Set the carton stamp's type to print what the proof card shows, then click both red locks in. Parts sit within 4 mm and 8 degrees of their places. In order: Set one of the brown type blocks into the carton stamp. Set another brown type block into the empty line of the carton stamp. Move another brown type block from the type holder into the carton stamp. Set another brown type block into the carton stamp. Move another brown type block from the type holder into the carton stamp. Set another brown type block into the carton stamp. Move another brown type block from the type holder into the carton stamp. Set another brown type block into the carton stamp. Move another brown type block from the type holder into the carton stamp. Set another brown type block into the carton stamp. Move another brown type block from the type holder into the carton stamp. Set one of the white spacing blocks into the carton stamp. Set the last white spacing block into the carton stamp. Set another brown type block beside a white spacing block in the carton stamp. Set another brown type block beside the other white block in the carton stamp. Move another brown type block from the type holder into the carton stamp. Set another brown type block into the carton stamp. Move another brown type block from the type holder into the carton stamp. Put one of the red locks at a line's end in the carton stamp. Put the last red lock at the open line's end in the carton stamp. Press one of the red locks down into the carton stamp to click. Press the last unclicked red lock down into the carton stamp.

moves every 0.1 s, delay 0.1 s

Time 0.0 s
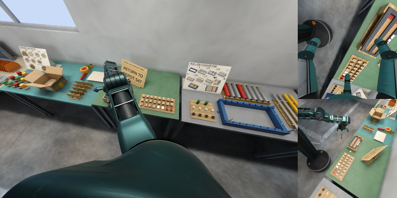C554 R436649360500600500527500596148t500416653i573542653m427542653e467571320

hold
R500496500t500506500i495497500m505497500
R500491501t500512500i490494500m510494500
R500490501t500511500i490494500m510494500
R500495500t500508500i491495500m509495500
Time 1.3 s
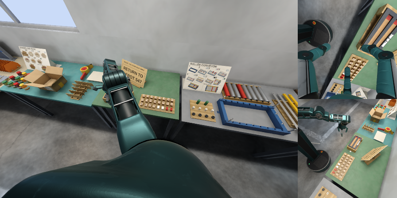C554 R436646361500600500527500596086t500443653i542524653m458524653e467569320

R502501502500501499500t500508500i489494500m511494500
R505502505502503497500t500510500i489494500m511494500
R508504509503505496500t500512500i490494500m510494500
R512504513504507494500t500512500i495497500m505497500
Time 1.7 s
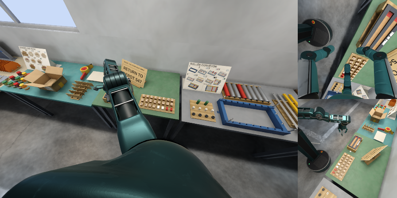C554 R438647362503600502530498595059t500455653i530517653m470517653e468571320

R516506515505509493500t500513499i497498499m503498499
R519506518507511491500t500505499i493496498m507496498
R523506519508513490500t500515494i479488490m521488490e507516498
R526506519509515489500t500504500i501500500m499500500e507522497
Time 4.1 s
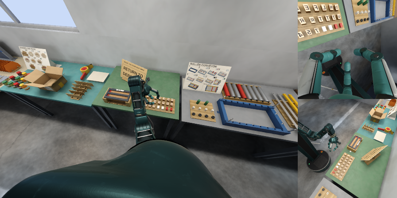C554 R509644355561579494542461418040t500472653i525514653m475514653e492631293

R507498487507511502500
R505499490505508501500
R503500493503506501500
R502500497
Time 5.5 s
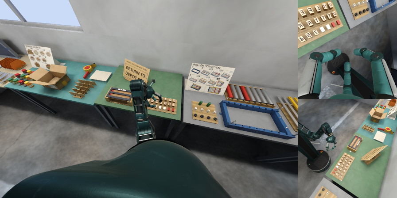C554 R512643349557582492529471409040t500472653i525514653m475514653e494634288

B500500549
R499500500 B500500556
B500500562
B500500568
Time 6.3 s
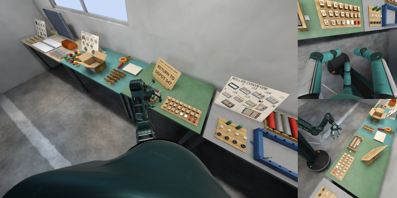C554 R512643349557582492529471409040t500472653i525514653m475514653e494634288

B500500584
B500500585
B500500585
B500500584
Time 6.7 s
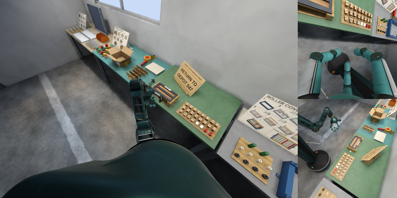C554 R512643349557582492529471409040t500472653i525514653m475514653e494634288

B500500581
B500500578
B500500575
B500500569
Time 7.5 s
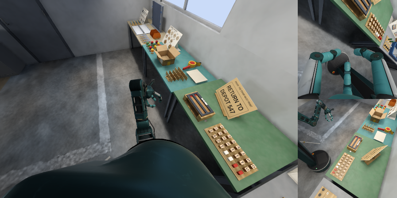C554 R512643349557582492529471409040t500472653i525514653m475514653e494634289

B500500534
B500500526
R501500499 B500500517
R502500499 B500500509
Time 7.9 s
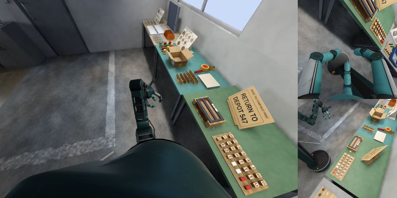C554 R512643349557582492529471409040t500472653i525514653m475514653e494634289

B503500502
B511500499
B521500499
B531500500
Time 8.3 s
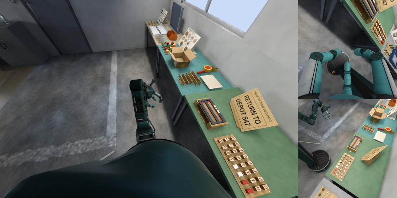C554 R513643349557582492529471409040t500472653i525514653m475514653e495634290

B540500500
B548500500
B555500500
B560500500
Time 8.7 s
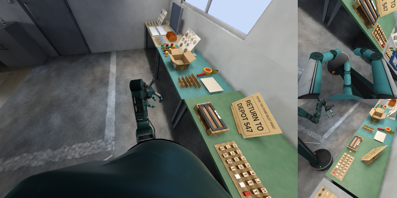C554 R512643349557582492529471409040t500472653i525514653m475514653e494634289

B566500500
B568500500
B571500500
B571500500
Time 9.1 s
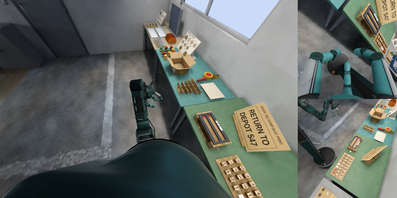C554 R512643349557582492529471409040t500472653i525514653m475514653e494634289

B570500500
R500500500 B566500501
B562500501
B557500500
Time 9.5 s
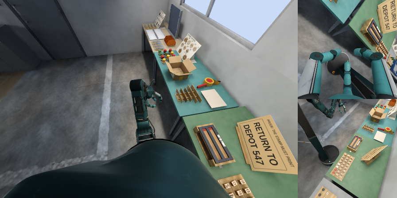C554 R512643349557582492529471409040t500472653i525514653m475514653e494634288

B550500500
B542500500
B533500500
B524500500
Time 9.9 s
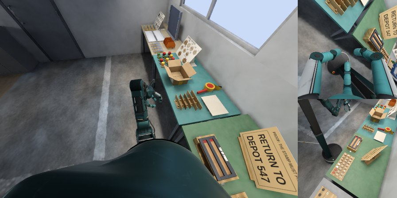C554 R512643349557582492529471409040t500472653i525514653m475514653e494634287

B514500500
hold
hold
hold
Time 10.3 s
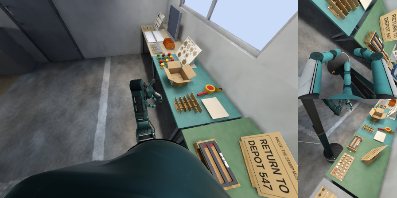C554 R512643349557582492529471409040t500472653i525514653m475514653e494634287

hold
hold
hold
hold
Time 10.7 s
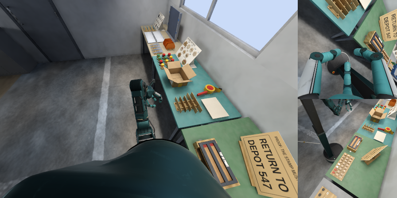C554 R512643349557582492529471409040t500472653i525514653m475514653e494634289

hold
hold
B500500497
B500500491
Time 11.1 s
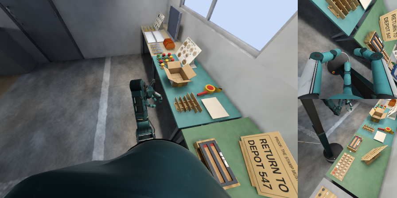C554 R512643349557582492529471409040t500472653i525514653m475514653e494634289

B500500482
B501500474
B501500466
R501500500 B501500458
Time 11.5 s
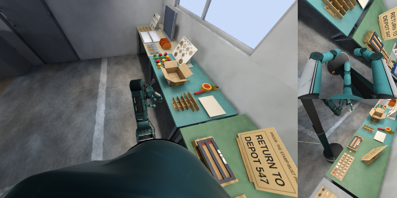C554 R512643349557582492529471409040t500472653i525514653m475514653e494634288

R502500500 B500500451
B501500445
B501500440
B501500434
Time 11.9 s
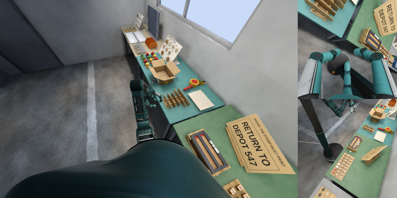C554 R513643349557582492529471409040t500472653i525514653m475514653e494634288

B501500428
B502500424
B502500421
R501500500 B501500419
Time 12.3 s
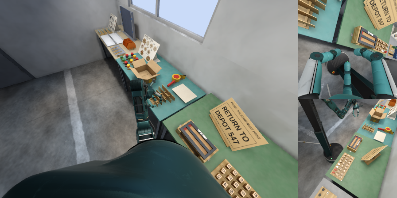C554 R513643349557582492529471409040t500472653i525514653m475514653e494634288

B501500416
B501500414
B502500414
B502500414
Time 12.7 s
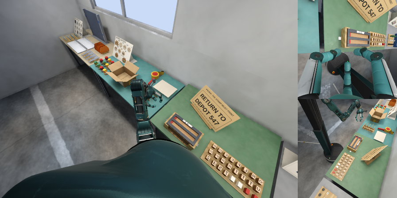C554 R513643349557582492529471409040t500472653i525514653m475514653e495634288

B502500415
B501500417
B501500420
B501500424
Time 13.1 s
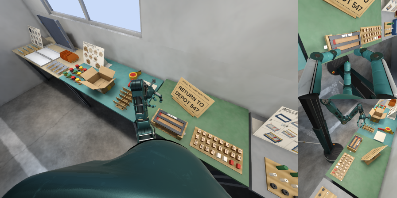C554 R513643349557582492529471409040t500472653i525514653m475514653e494634288

B502500427
B501500432
B501500438
R499500500 B501500444
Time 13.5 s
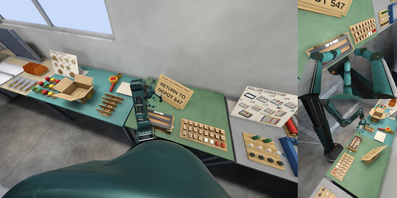C554 R513643349557582492529471409040t500472653i525514653m475514653e494634288

B501500450
B501500457
B501500465
R499500500 B501500472
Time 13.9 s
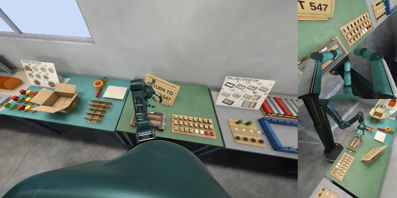C554 R513643349557582492529471409040t500472653i525514653m475514653e494634288

B500500480
B500500488
hold
hold
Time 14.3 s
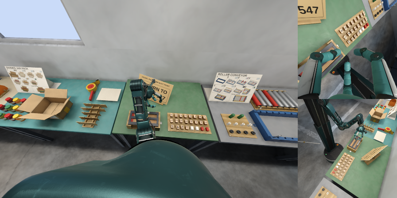C554 R512643349557582492529471409040t500472653i525514653m475514653e494634288

R499500500
hold
hold
hold
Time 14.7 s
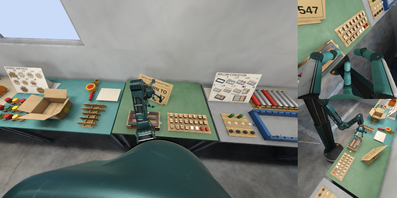C554 R512643349557582492529471409040t500472653i525514653m475514653e494634288

R500501500
R500505500e500505500
R500511500e500512500
R500518500e500518500
R500523500e500522498
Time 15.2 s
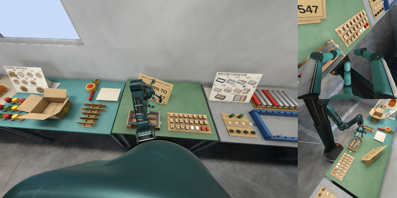C554 R512643349557582492529471409040t500472653i525514653m475514653e494634288

R500527500e501524497
R500525500e500523498
R500521500e500521500
R500519500e500520501
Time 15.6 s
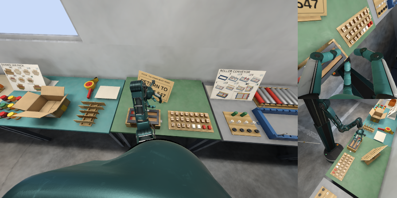C554 R512645349557582492529471409040t500472653i525514653m475514653e494635287

R500520500e500521501
R500521500e500522500
R500522500e500522500
R500522500e500522500
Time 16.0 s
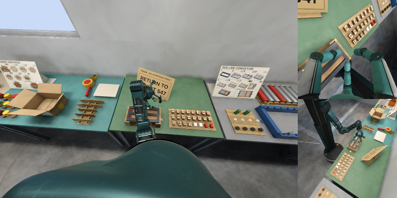C554 R512645349557582492529471409040t500472653i525514653m475514653e494635287

R500522500e500522500
R500519500e500521501
R500515500e499519504
R500508500e500512503
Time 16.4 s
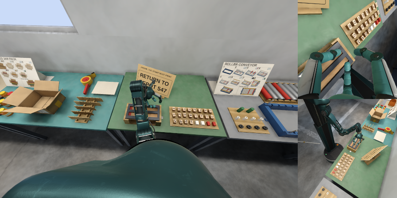C554 R512645349557582492529471409040t500472653i525514653m475514653e494634288

hold
hold
hold
hold
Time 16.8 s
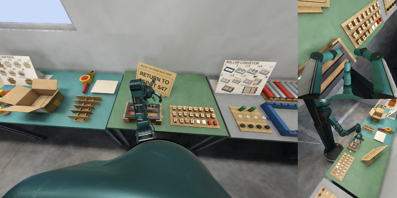C554 R512643349557582492529471409040t500472653i525514653m475514653e494634288

R502501500
R509502499
R519503498500499500500
R533504497
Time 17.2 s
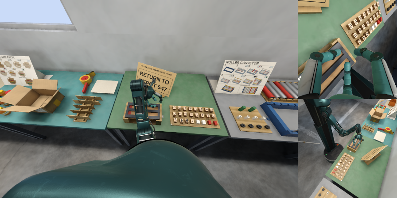C554 R514643349557582492529471409040t500472653i525514653m475514653e495634288

R545507496500498501500
R551511495500498501500
R553515494500497501500
R552519494
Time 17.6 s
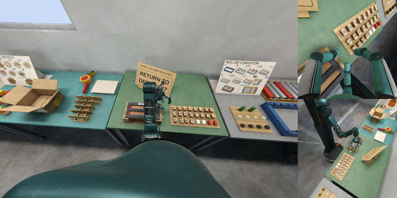C554 R531646347556583493531471409040t500472653i525514653m475514653e503637285

R551522494501498501500
R550523495501497501500
R550522495
R548522495500498500500
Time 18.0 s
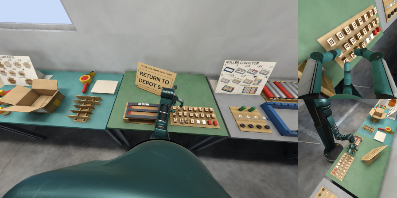C554 R553655345555584496535472410040t500472653i525514653m475514653e513639279

R544521495500497500500
R531519497
R518516498
R507509499
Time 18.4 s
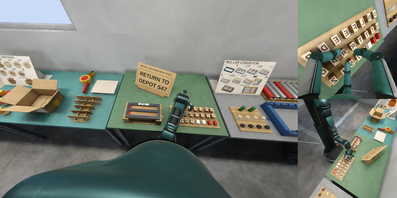C554 R570664343554584497538472412040t500472653i525514653m475514653e519639276

hold
hold
R502504499500499500500
R505509499500498500500
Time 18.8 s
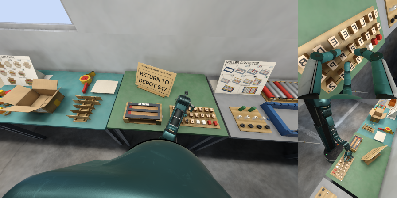C554 R572666343555584497538472412040t500472653i525514653m475514653e520640275

R504511499
R502510499
R501508500
R500506500
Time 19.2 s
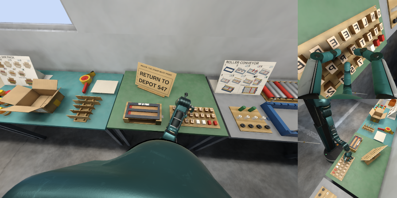C554 R574670343555584498539472412040t500472653i525514653m475514653e519640274

hold
hold
hold
Rt500505500i495497500m505497500
hold
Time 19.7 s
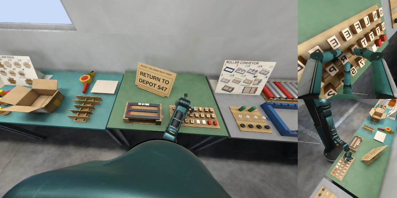C554 R574672343555584498539472412040t500472653i525514653m475514653e519640273

Rt500505500i495497500m505497500
Rt500502498i497499498m503498498
Rt500505497i495497497m508496496
Rt500508496i492495495m511494494
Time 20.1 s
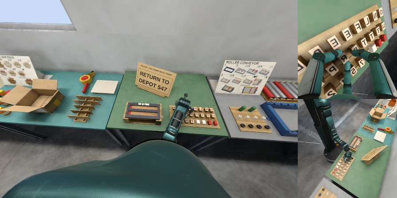C554 R574672343555584498539472412032t500475653i519511652m478513653e519640273

hold
Rt500509497m510494496
Ri498499500
hold
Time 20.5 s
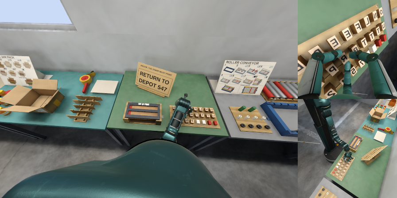C554 R574672343555584498539472412025t500476652i512507648m480512652e519640273

R500495500
R500487500
R494479501
R482473501
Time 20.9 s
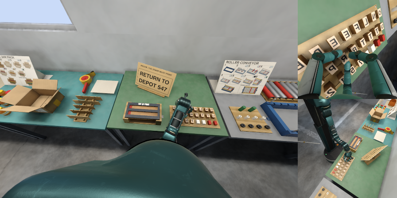C554 R574669343555584498539473412024t500476652i511506648m479512652e520640274

R469472502500501500500
R457476504
R451480504
R450482504500501501500
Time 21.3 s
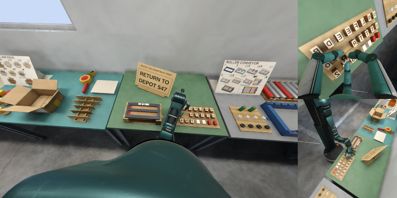C554 R562659344555584499539473412024t500476652i511506648m479512652e516640276

R450482504500502501500
R450482504
R449485504499501500500
R448489504499501500500
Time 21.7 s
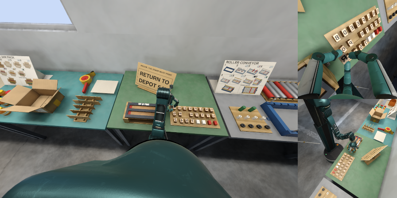C554 R540651345554584498538473411024t500476652i511506648m479512652e508639280

R449492505500501500500
R451496504500501500500
R463504503
R480512502
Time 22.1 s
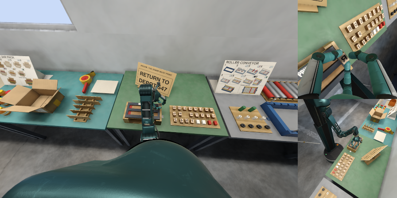C554 R519647347555584497536473411024t500476652i511506648m479512652e499637283

R494513501500501501500
R499508500
hold
hold
